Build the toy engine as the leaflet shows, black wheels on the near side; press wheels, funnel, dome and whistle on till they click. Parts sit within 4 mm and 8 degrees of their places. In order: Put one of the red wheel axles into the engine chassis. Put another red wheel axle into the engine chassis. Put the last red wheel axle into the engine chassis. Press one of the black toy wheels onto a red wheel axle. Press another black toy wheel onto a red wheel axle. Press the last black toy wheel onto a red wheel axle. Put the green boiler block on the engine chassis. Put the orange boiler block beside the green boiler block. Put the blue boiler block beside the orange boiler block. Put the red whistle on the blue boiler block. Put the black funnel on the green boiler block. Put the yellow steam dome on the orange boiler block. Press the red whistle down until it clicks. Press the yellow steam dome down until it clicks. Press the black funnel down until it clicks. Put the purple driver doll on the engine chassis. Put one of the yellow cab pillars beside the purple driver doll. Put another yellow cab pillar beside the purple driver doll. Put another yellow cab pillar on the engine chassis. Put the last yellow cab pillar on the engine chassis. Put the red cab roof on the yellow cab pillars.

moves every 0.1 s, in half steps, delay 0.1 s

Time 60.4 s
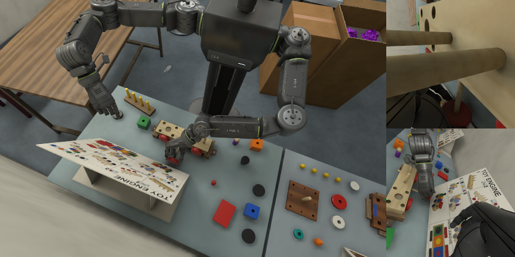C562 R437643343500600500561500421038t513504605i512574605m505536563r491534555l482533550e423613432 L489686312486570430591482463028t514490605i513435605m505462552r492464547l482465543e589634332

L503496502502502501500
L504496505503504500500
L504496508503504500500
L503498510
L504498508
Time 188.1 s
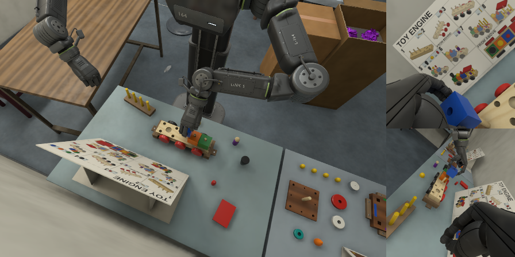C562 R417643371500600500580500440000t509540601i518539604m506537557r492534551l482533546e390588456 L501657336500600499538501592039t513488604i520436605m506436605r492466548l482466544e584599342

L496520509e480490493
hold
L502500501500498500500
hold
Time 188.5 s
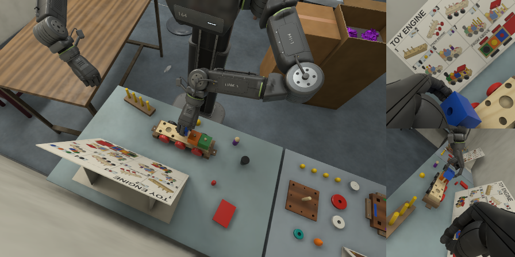C562 R417643371500600500580500440000t509540601i518539604m506537557r492534551l482533546e390588456 L500660337500600500538500593039t513488604i520436605m506436605r492466548l482466544e581597341

hold
L502502501500502497500
L500506503497502493500e485490494
L500508503
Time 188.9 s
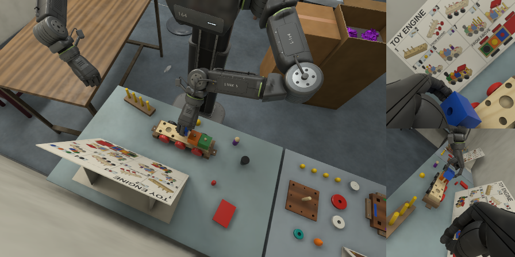C562 R417643371500600500580500440000t509540601i518539604m506537557r492534551l482533546e390588456 L500661337502600499538500592039t513488604i520436605m506436605r492466548l482466544e580597341

L502506501e482486494
L502506501e489484495
L502506501e489484495
L503508502e491486496
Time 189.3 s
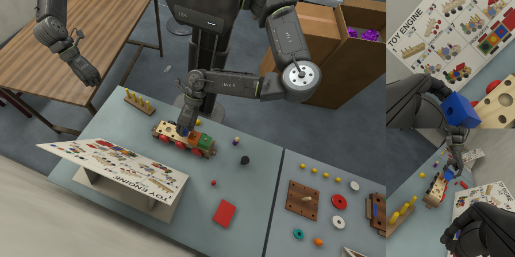C562 R417643371500600500580500440000t509540601i518539604m506537557r492534551l482533546e390588456 L500662337503600498538500592039t513488604i520436605m506436605r492466548l482466544e578595340

L503510502e491488496
L502510501e488488496
L502510501e485490497
L502508501e488488496
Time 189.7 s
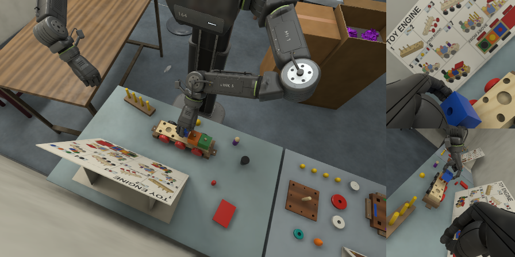C562 R417643371500600500580500440000t509540601i518539604m506537557r492534551l482533546e390588456 L500664337503600499538500592039t513488604i520436605m506436605r492466548l482466544e576592339

L503510502e490492497
Le491494499
hold
Lt502481497i500508499m499510497r500499499l500499499
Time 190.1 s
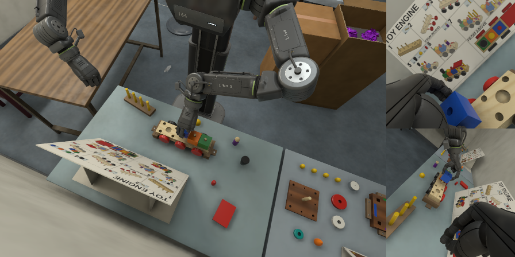C562 R417643371500600500580500440000t509540601i518539604m506537557r492534551l482533546e390588456 L500666337503600499538500592039t513488604i520436605m506436605r492466548l482466544e575591339

hold
hold
hold
hold
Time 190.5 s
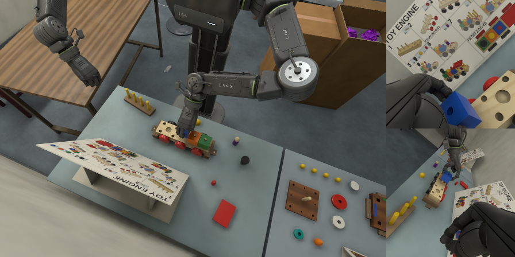C562 R417643371500600500580500440000t509540601i518539604m506537557r492534551l482533546e390588456 L500665337503600499538500592039t514488605i520435605m505436605r492465547l482465543e574591339

L504500501
hold
hold
L503498500
hold
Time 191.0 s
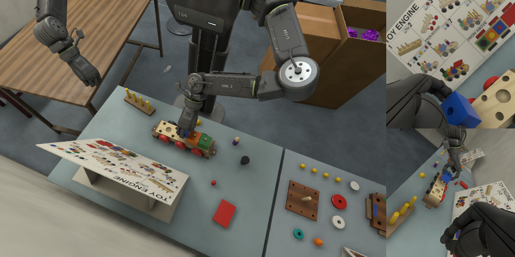C562 R417643371500600500580500440000t509540601i518539604m506537557r492534551l482533546e390588456 L500666337503600499538500592039t514488605i520435605m505436605r492465547l482465543e575591339

Lt500481496r499499500
L502502501
L503514502
L503528502
L503536502
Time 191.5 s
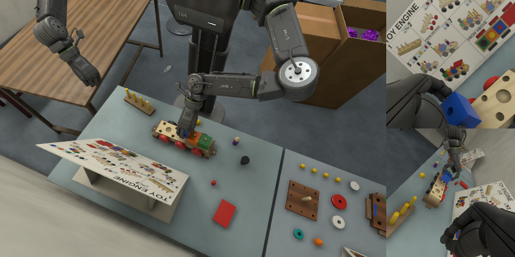C562 R417643371500600500580500440000t509540601i518539604m506537557r492534551l482533546e390588456 L500667337503600499538500592039t514487604i520435605m505436605r491464547l482465543e575592339

L502538501
L502530501
L503522500
hold
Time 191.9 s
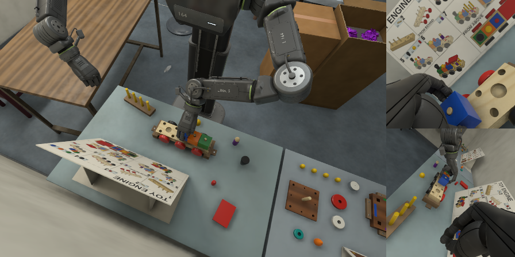C562 R417643371500600500580500440000t509540601i518539604m506537557r492534551l482533546e390588456 L500673337503600499538500592039t514487604i520435605m505436605r491464547l482465543e574596340

L503504502
L503500502
hold
hold
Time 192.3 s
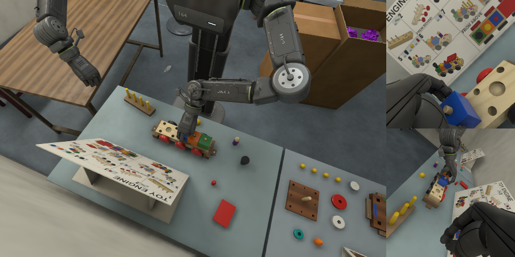C562 R417643371500600500580500440000t509540601i518539604m506537557r492534551l482533546e390588456 L500674337503600499538500592042t514489605i520434606m505434605r491464547l482465543e574597340

Lt500490499i500504500m500505499
Lt500499500i500500501m500501500
Lt500501500i500499500m500499500
Lt500502500i500499500m500499500
Lt500502500i500498499m500498500
Lt500503500i500497500m500497500
Lt500504500i500496500m500495500r500500502l500500502
Lt499503500r500501503l500501503
Lt499501500r501503504l501502505
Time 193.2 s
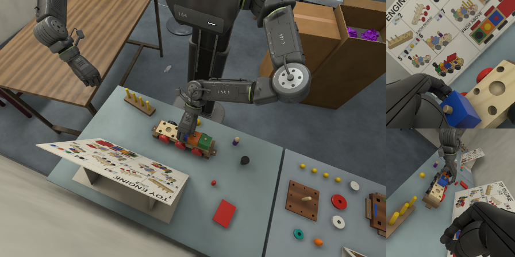C562 R417643371500600500580500440000t509540601i518539604m506537557r492534551l482533546e390588456 L500674337503600499538500592050t513493605i520430606m505430605r491465549l482466544e574597340

Lr500501505l500501503
L502492501t500501500i499499500m500499500l500500503
L502480501l500500502
L502468501r500500502e501476496
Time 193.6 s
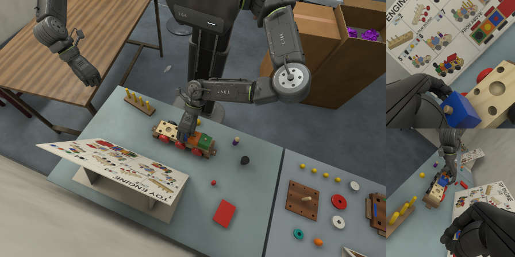C562 R417643371500600500580500440000t509540601i518539604m506537557r492534551l482533546e390588456 L500674337503600499538500592052t513493605i520429606m505428605r491466553l482467548e574597340

L502462501i500499500
L505458496500502500500t500494500i500505500m500506500r500501502l501500501
L512450486500508500500t500489500i500510500m500510500r500500501
L526448467502514501500t500495500i500502500m500502500
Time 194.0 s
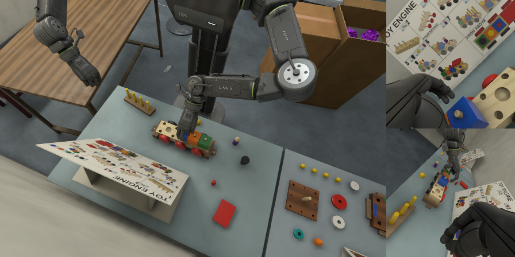C562 R417643371500600500580500440000t509540601i518539604m506537557r492534551l482533546e390588456 L501666336503600499540500592044t513489605i520433606m505433606r491466555l482467549e576591339

L544456441502522501500t499500500i500501500m500501500
L561470418502528501500t500497500i500503500m500503500e587454520
L571482403500530503500t500495499i500505499m500505499e585462526
L575490394500530503500t501488498i500507499m500507498r500500498l500500499e575466526
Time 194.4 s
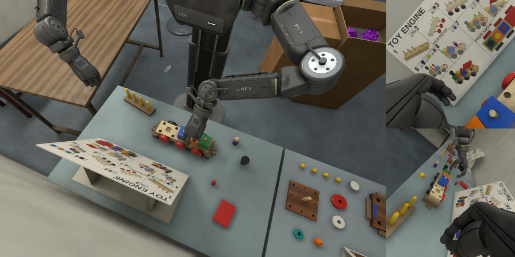C562 R417643371500600500580500440000t509540601i518539604m506537557r492534551l482533546e390588456 L508660325503600499552499586038t513486605i520436606m505436606r492466555l482467550e586585341

L576496392500528503500t500498500i500502500m500502500r500501500l500500501
L575506394502528501500t500496500i500502500m500502500r500500499l500501500e543492518
L574518396502528501500t499504501i500499500m500499501r500500501l500500501e528504512
L567536405500528503500e509516504
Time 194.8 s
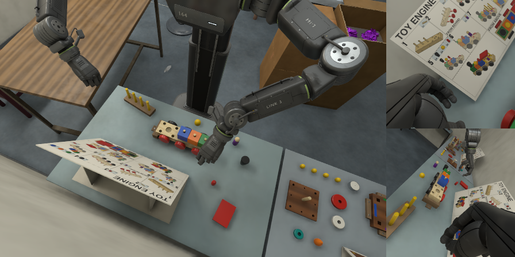C562 R418643371500600500580500440000t509540601i518539604m506537557r492534551l482533546e390588456 L521660306502600500566499575028t513480604i520440605m505440605r492466555l482467550e598580345

L554556423498526503500e492534497
L538570446498520503500t500501500m500499500e481544492
L526574467499514502500e476544493
L516568482497510500500e473546490
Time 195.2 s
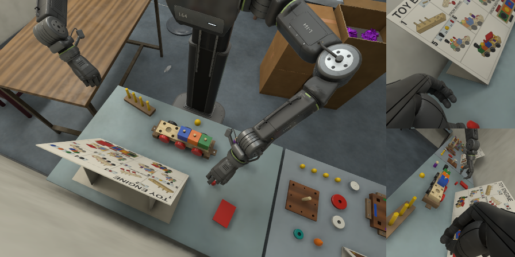C562 R418643371500600500580500440000t509540601i518539604m506537557r492534551l482533546e390588456 L531672292500600501577500564032t513483604i520439605m505438605r492466555l482467550e597587345

L509556491498506499500e476540493
L506542499498504499500e482532494
L502520501e490516497
Le494506498
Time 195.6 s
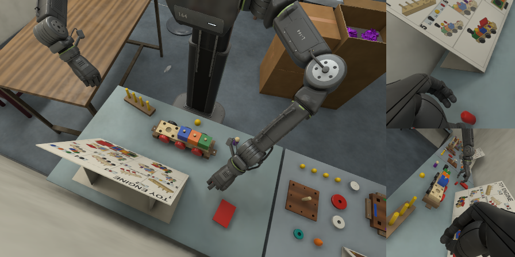C562 R418643371500600500580500440000t509540601i518539604m506537557r492534551l482533546e390588456 L532681291500600500579500561032t513483604i520439605m505438605r492466555l482467550e594592345

hold
hold
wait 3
L498498503
hold
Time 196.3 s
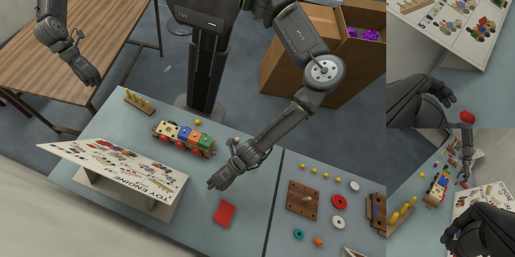C562 R418643371500600500580500440000t509540601i518539604m506537557r492534551l482533546e390588456 L532681291500600500579500561032t513483604i520439605m505438605r492466555l482467550e594592345

hold
hold
L500510503
L500522503
L500530503
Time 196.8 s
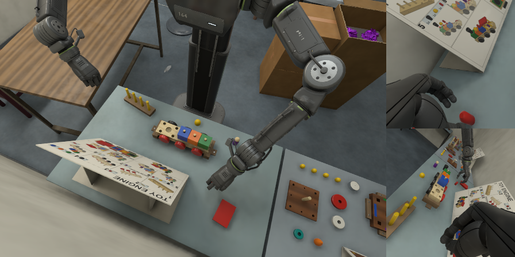C562 R418643371500600500580500440000t509540601i518539604m506537557r492534551l482533546e390588456 L531681291500600500579500561032t513483604i520439605m505438605r492466555l482467550e594592345

L500532503
L502528501
L502526504
L500516503
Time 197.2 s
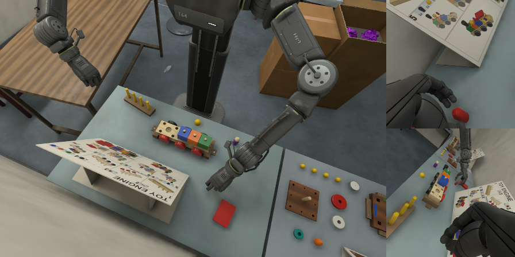C562 R418643371500600500580500440000t509540601i518539604m506537557r492534551l482533546e390588456 L531687291500600500579500561032t513483604i520439605m505438605r492466555l482467550e592597345

hold
hold
Lt500497500i500502500m500503500
Lt500495500i500504500m500505500
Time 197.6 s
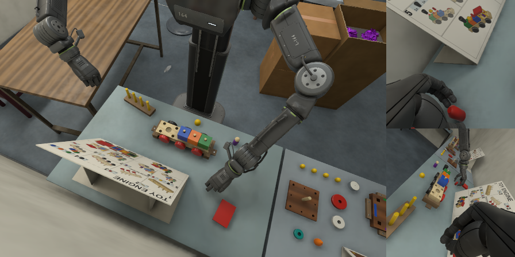C562 R418643371500600500580500440000t509540601i518539604m506537557r492534551l482533546e390588456 L531689291500600500579500561031t513482604i520439605m505439605r492466555l482467550e591598345

hold
Lt500496500i500504500m500505500
Lt500496500i500504500m500505500
Lt500496500m500505500
